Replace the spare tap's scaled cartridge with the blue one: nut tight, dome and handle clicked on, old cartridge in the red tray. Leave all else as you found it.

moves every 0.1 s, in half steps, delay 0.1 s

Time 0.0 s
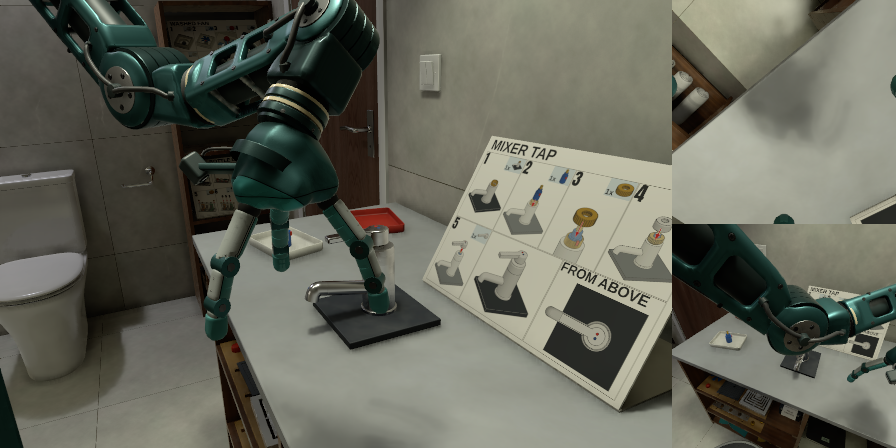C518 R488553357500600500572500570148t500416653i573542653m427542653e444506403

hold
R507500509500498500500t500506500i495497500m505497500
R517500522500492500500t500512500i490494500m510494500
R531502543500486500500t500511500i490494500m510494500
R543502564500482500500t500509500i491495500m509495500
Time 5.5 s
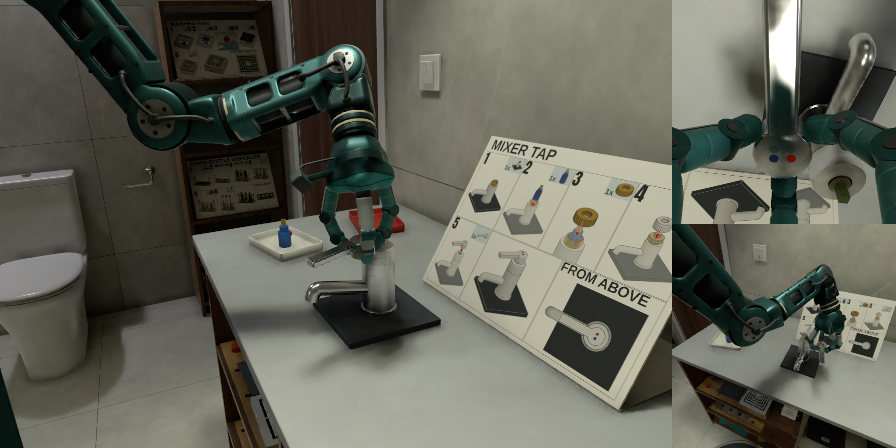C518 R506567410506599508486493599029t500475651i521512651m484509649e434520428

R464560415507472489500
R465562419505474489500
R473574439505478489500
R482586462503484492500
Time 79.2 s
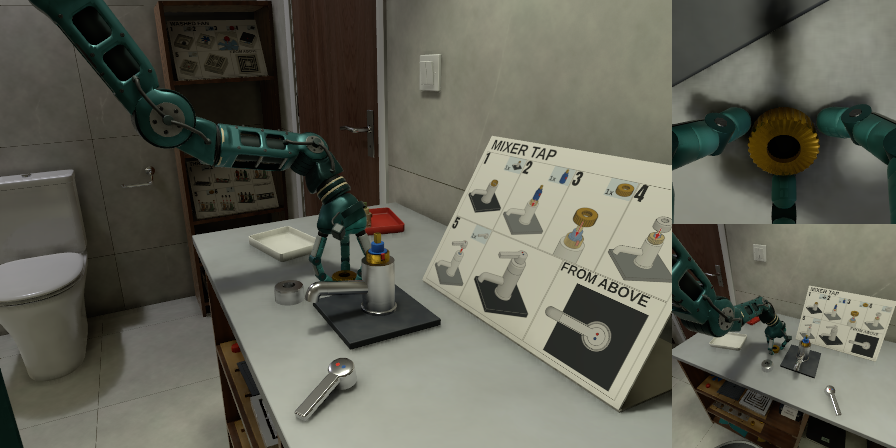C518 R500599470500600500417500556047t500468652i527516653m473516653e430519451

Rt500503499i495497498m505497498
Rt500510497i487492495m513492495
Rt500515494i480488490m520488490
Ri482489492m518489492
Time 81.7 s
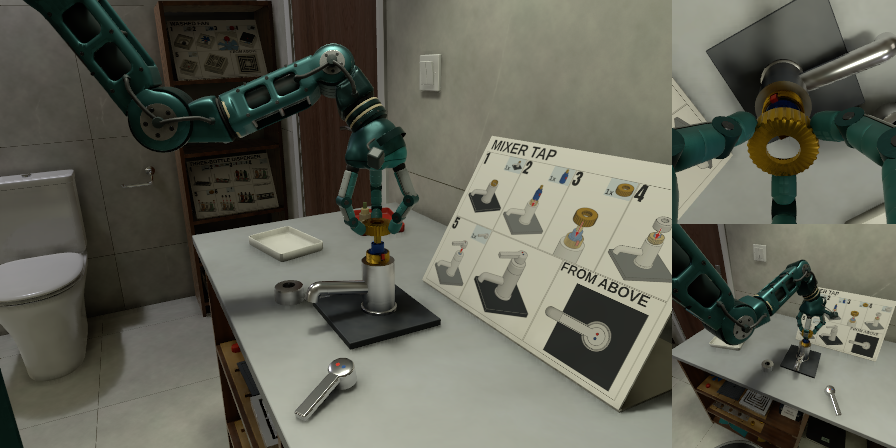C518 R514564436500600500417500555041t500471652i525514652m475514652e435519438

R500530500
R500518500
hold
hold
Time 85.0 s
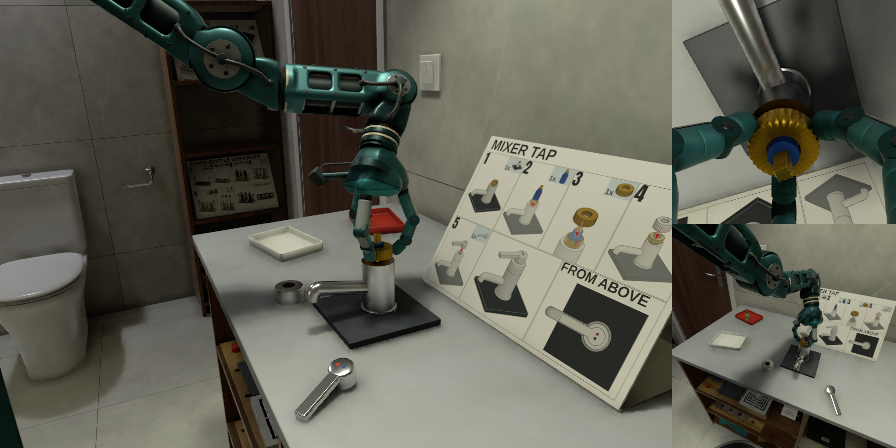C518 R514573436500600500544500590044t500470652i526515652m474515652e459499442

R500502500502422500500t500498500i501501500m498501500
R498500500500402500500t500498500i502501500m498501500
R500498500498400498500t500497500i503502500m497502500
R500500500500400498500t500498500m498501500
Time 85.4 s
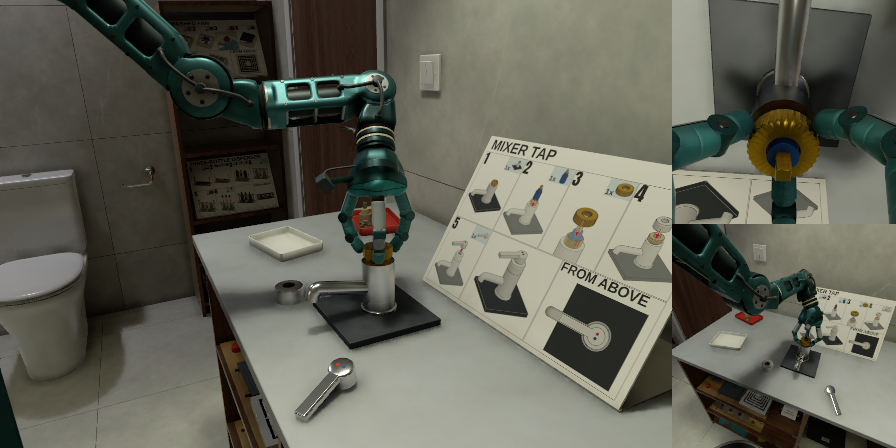C518 R514573436500600500483500599049t500467652i528516652m472516652e446511442

R500500500500400500500i502501500m498501500
R500500498500402500500t500499500i502501500m498501500
R500500498500400498500t500501501i498499500m502499500
R498502498500402498500t500503501i496498500m504498500
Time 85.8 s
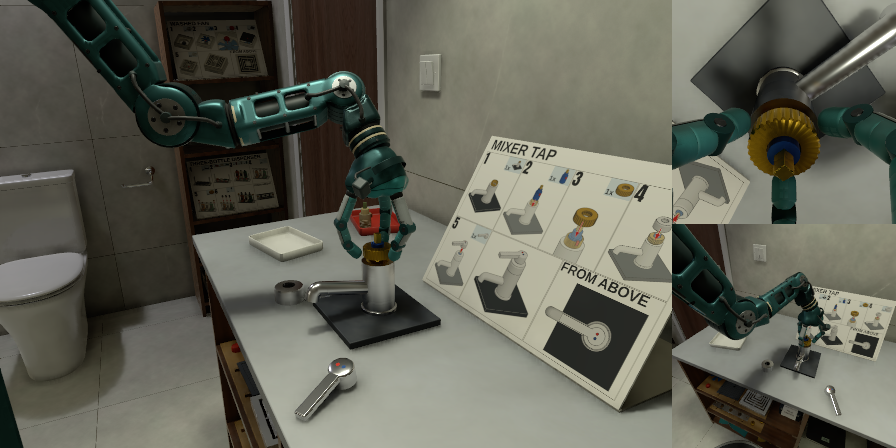C518 R514573436500600500415500552051t500466652i529517652m471517652e435519438

R498500500500408500500t500504500
R500500500500440500500t500501500i499499500m501499500
R502500498502484498500t500507498i491495497m508495497
R500502500502536500500t500515495i483490493m517490493
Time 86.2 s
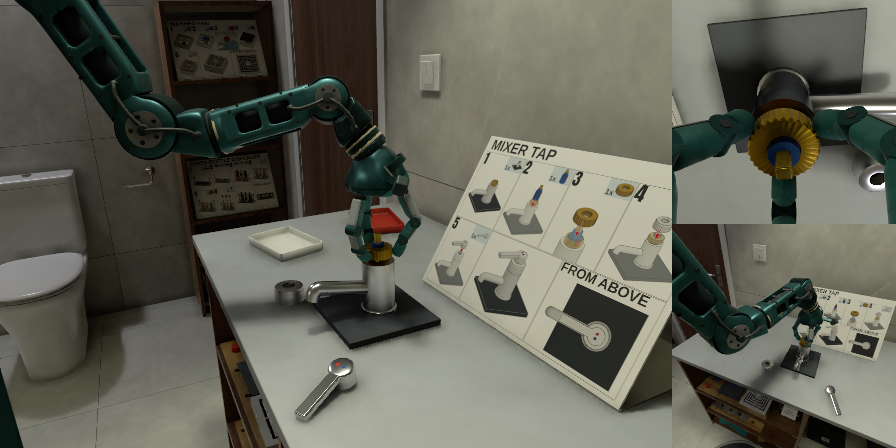C518 R514573436500600500403500525043t500470652i525515652m474515652e431521435

R498500500500578500500t500519492i476486488m524486488
R500500502500596500500t500517493i479488490m522488489
R500500500500600500500t500515494i482490491m519489491
R500498500498600500500t500514495i483490492m517490492
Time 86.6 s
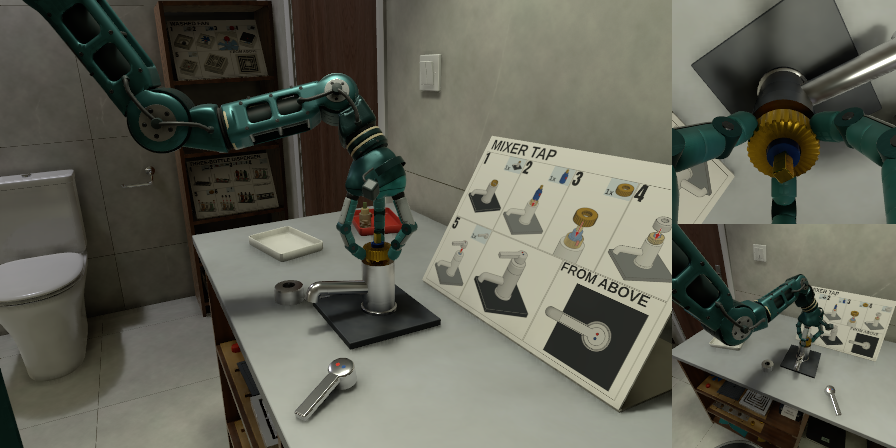C518 R514573436500600501442500582041t500471652i524514651m475514652e437518439

R500498500498600502500t500513495i484491493m516490493
R500498500500600500500
R500498500500598500500i485491493m516491493
R500498500500598500500
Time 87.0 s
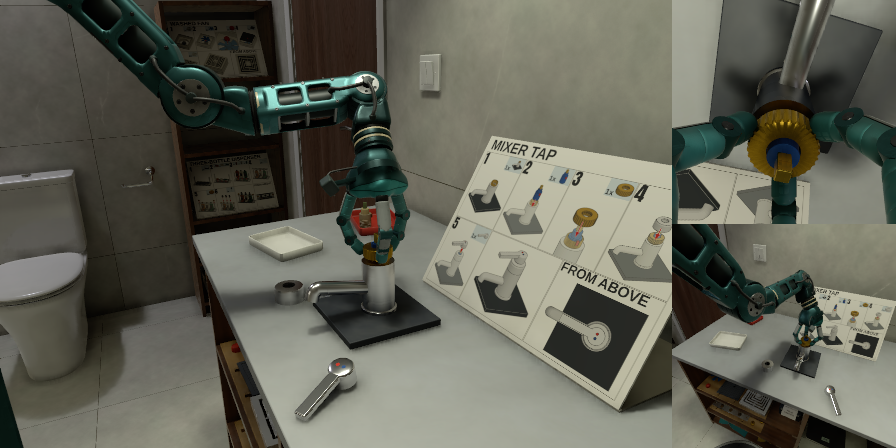C518 R514573436501600500504500600041t500471652i524514651m475514652e449508442

R500498500500592500500t500509497i489494496m512493495
R500498500500560502500t500503499i496498499m504498499
R500498500500518502500t500499500i501500500m499500500
R500500500500464500500t500499500
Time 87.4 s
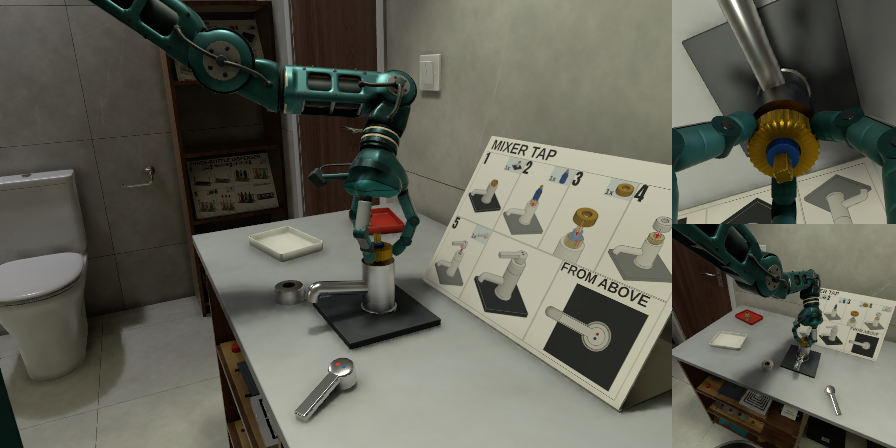C518 R514573436500600500543500590044t500469652i526515652m474515652e459499442

R500500500500422500500t500498500i501501500m499501500
R498500500500404500500t500498500i501501500m498501500
R498500500500400500500t500497500i502501500m497502500
R498500500500400500500t500498500
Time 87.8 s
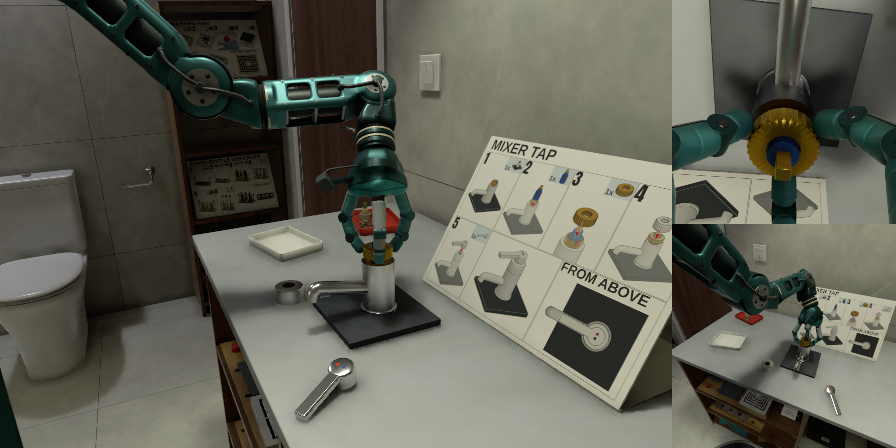C518 R514573436499600500473500596049t500466652i528516652m472516652e446511442

R500500500500402498500i502501500
R500502498500402498500t500499500i502501500m498501500
R498502498500402500500t500502500i498499500m502499500
R498500498500402500500t500504500i496498500m503498500
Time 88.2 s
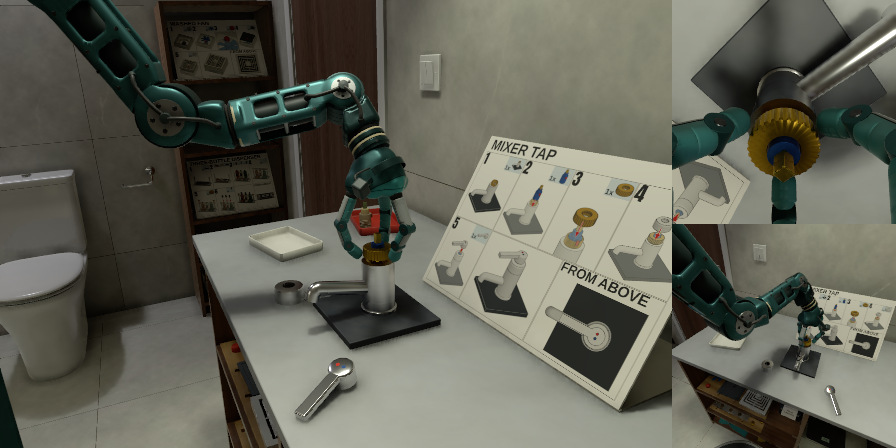C518 R514573436499600500415500553050t500467652i528516652m471517652e435519438

R500500500500408500500
R500500498500440498500t500501500i500500501m501500500
R500500498502482498500t500507498i491495497m509495497
R500500500502536500500t500516494i479488490m520488491
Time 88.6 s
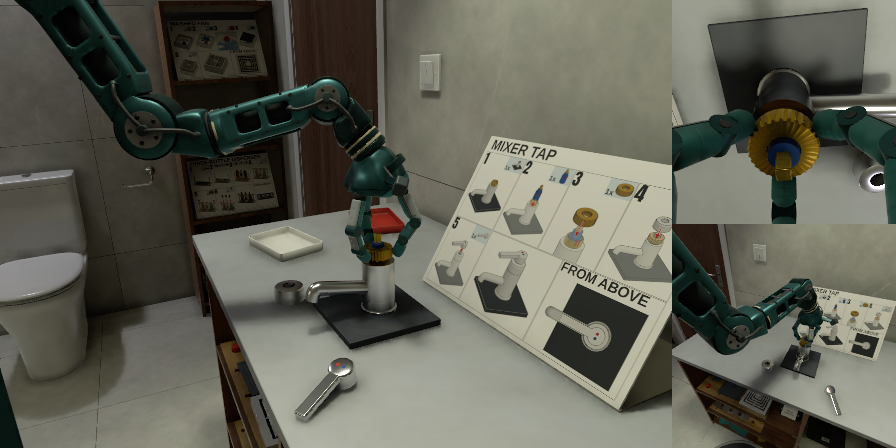C518 R514573436501600500402501520044t500470652i526515652m474515652e431521435

R500500500500578502500t500523490i471484484m528484485
R500500502500596500500t500520492i475486487m525485487
R500500502500600500500t500518493i478487489m523487489
R500498500498600500500t500516494i480488490m521488490
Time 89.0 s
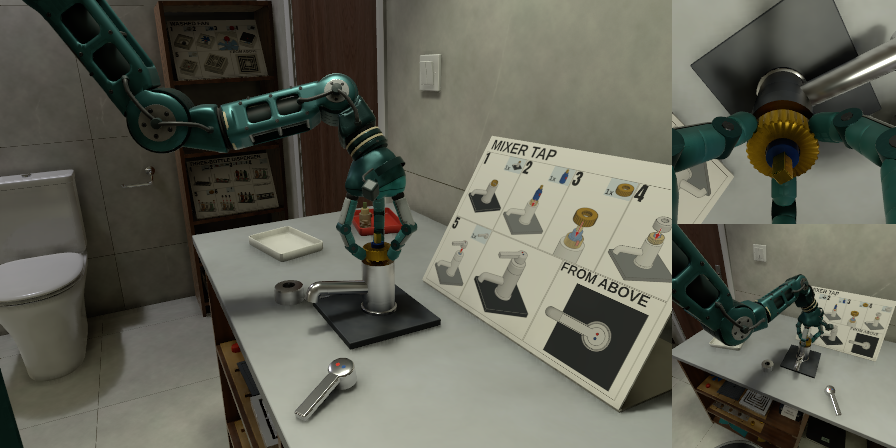C518 R514573436500600501435499576040t500471651i524514651m475514651e437518439

R500498500498600500500t500515494i481489491m520488491
R502498500498600502500i482489491m519489491
R502498500500600502500t500514494
R500498500500600500500t500514495i483490492m518489492
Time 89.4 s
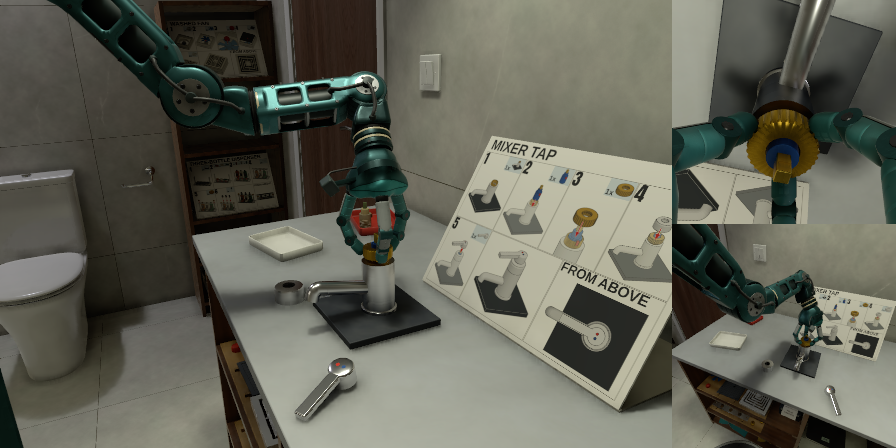C518 R514573436501600500513500599041t500471651i524514651m475514651e450508442

R500498500500594500500t500511496i487492494m514492494
R500498498500560502500t500504499i495497498m505497498
R500498498500516502500t500499500i501500500m499500500
R500498500500464500500
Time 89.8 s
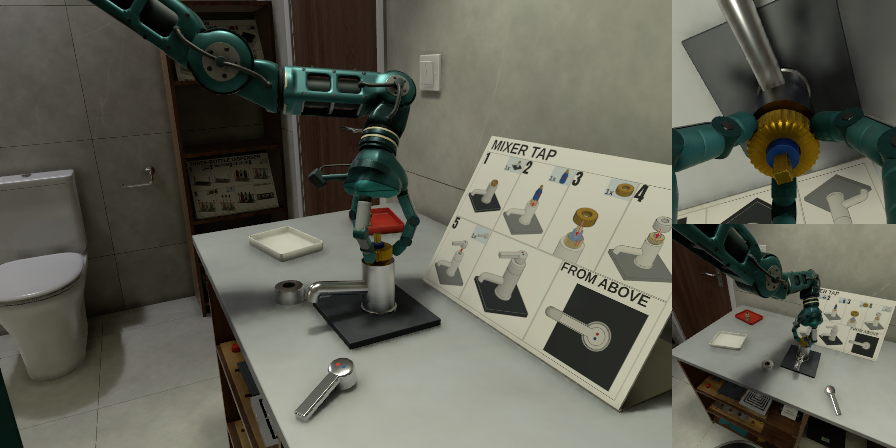C518 R514573436500600500546500589043t500470652i525515652m474515652e458499442

R500500500500422500500t500498500i501500500m499501500
R498500500500404500500t500498500i501501500m498501500
R498500500500402500500t500497500i502501500m497502500
R500502500500402500500t500498500m498501500
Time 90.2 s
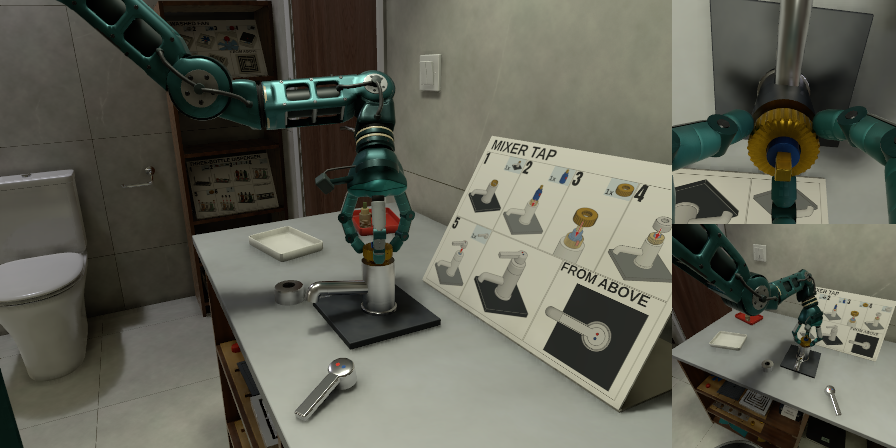C518 R514573436500600500474500597049t500466652i528516652m472516652e446511442

R500502500500400500500i503501500m498501500
R498500500500400500500t500499500
R498500498500402500500t500501501i498499501m501499501
R498500498500402498500t500503501i496498501m503498501
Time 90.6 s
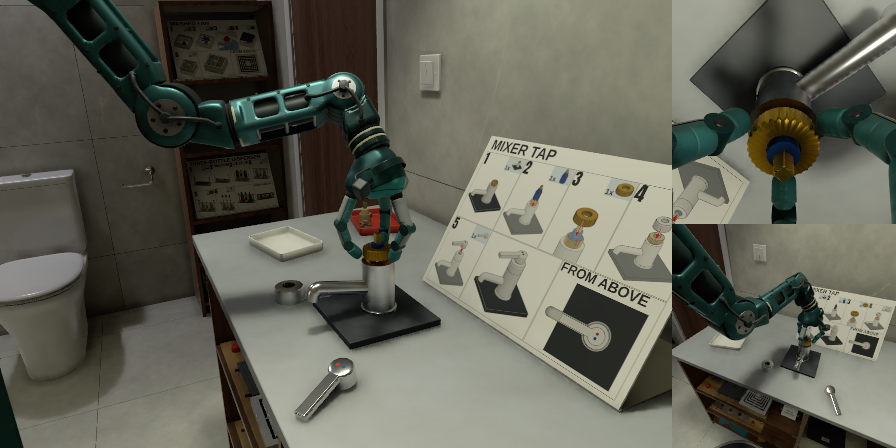C518 R514573436499600500420499561052t500466652i529517652m470517652e435519438

R500500498500408498500t500504500i496498500
R500500498500440498500t500501499
R500500500500476500500t500507498i491495497m508495497
Rt500513496i483490493m516491493
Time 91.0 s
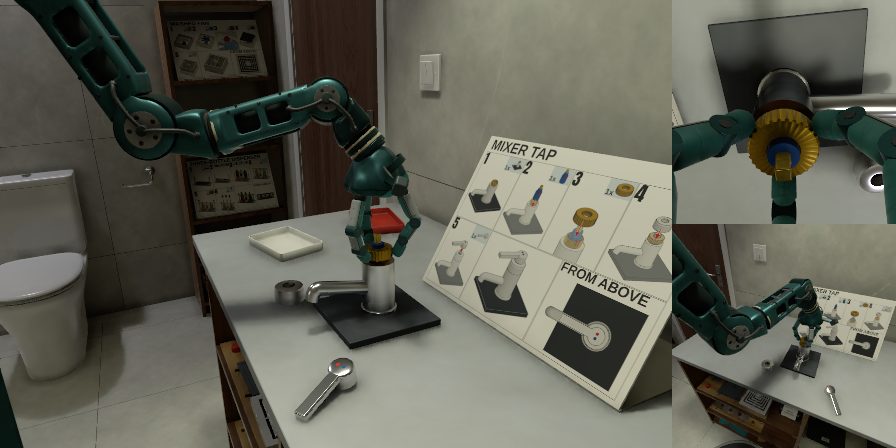C518 R514573436500600499402500519043t500470652i525515652m474515652e431521435

Rt500518494i477487489m522487489
R500500500t500516494i479488489m520488490
Rt500513495i481489491m518490492
R500500500502506500500t500510496i484491493m514492494
R500500500500540500500i486492494
